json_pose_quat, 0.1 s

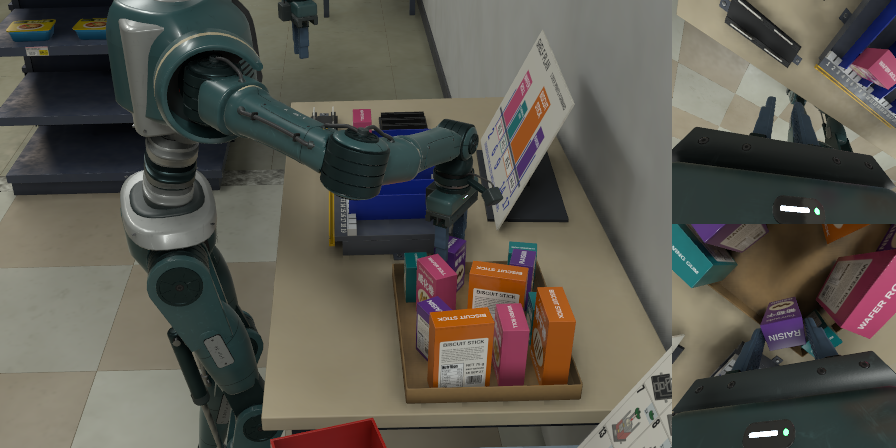R 433 -311 945, 0 0 -100, -74 -67 0, 56. L 315 330 1102, 0 0 -100, 12 -99 0, 24. Base. Camera -88 -1566 1797, 21 83 -51, 97 -26 -3
{"right": {"position": [0.433, -0.311, 0.945], "rotation": [0.001, -0.914, 0.405, 0.000], "gripper": 0.056}, "left": {"position": [0.315, 0.330, 1.102], "rotation": [0.000, 0.998, 0.058, 0.000], "gripper": 0.024}, "base": [0.000, 0.000, 0.000]}

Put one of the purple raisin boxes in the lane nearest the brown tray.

{"right": {"gripper": 0.045}, "left": {"rotation": [0.000, 0.998, 0.058, -0.001]}}
